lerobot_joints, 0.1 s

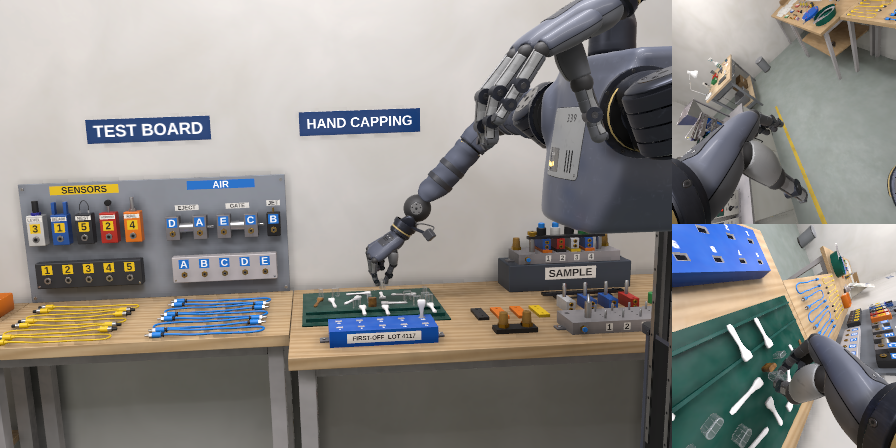R joints 39 93 -88 89 104 -5 -41, 373 -609 73, 3 -31 -95, 94 34 -8, 1, tips 15 35 124, 16 58 125, 7 45 64, -10 41 57, -22 41 52. L joints 68 122 -29 139 112 -74 29, 292 365 485, 0 0 -100, -100 0 0, 96, tips 15 12 123, 21 -106 124, 4 -106 125, -13 -107 122, -28 -104 102. Torso joints 806. Base. Camera 519 995 505, -2 -99 -17, -100 2 -4
{"right_j1.pos": 39.1, "right_j2.pos": 93.4, "right_j3.pos": -87.9, "right_j4.pos": 89.4, "right_j5.pos": 103.5, "right_j6.pos": -5.4, "right_j7.pos": -41.0, "right_grip.pos": 1, "right_thumb_x.pos": 15.3, "right_thumb_y.pos": 35.3, "right_thumb_z.pos": 124.0, "right_index_x.pos": 15.9, "right_index_y.pos": 57.8, "right_index_z.pos": 125.4, "right_middle_x.pos": 6.5, "right_middle_y.pos": 44.6, "right_middle_z.pos": 63.7, "right_ring_x.pos": -9.8, "right_ring_y.pos": 40.9, "right_ring_z.pos": 57.3, "right_little_x.pos": -21.5, "right_little_y.pos": 40.8, "right_little_z.pos": 51.6, "left_j1.pos": 67.9, "left_j2.pos": 121.9, "left_j3.pos": -29.3, "left_j4.pos": 138.8, "left_j5.pos": 112.5, "left_j6.pos": -73.7, "left_j7.pos": 29.2, "left_grip.pos": 100, "left_thumb_x.pos": 15.0, "left_thumb_y.pos": 12.0, "left_thumb_z.pos": 123.1, "left_index_x.pos": 21.1, "left_index_y.pos": -105.7, "left_index_z.pos": 124.2, "left_middle_x.pos": 4.0, "left_middle_y.pos": -106.2, "left_middle_z.pos": 125.3, "left_ring_x.pos": -12.6, "left_ring_y.pos": -106.9, "left_ring_z.pos": 121.5, "left_little_x.pos": -28.2, "left_little_y.pos": -104.4, "left_little_z.pos": 102.2, "t1.pos": 806.2, "forward.pos": 0.0, "left.pos": 0.0, "turn_left.pos": 0.0}

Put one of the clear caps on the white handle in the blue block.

{"right_j1.pos": 43.2, "right_j2.pos": 96.0, "right_j3.pos": -91.4, "right_j4.pos": 95.9, "right_j5.pos": 111.1, "right_j6.pos": -7.6, "right_j7.pos": -57.3, "right_grip.pos": 0, "right_thumb_x.pos": 16.2, "right_thumb_y.pos": 43.0, "right_thumb_z.pos": 121.8, "right_index_x.pos": 17.1, "right_index_y.pos": 50.2, "right_index_z.pos": 123.0, "right_middle_x.pos": 6.5, "right_middle_y.pos": 44.4, "right_middle_z.pos": 63.5, "right_ring_x.pos": -10.5, "right_ring_y.pos": 41.1, "right_ring_z.pos": 56.9, "right_little_x.pos": -21.3, "right_little_y.pos": 41.3, "right_little_z.pos": 51.5, "left_j1.pos": 68.0, "left_j2.pos": 122.0, "left_j3.pos": -29.6, "left_j4.pos": 138.9, "left_j5.pos": 112.3, "left_j6.pos": -73.5, "left_j7.pos": 29.2, "left_grip.pos": 100, "left_thumb_x.pos": 15.0, "left_thumb_y.pos": 12.0, "left_thumb_z.pos": 123.1, "left_index_x.pos": 21.1, "left_index_y.pos": -105.6, "left_index_z.pos": 124.2, "left_middle_x.pos": 4.0, "left_middle_y.pos": -106.2, "left_middle_z.pos": 125.3, "left_ring_x.pos": -12.6, "left_ring_y.pos": -106.9, "left_ring_z.pos": 121.5, "left_little_x.pos": -28.2, "left_little_y.pos": -104.4, "left_little_z.pos": 102.2, "t1.pos": 807.2, "forward.pos": 0.0, "left.pos": 0.0, "turn_left.pos": 0.0}
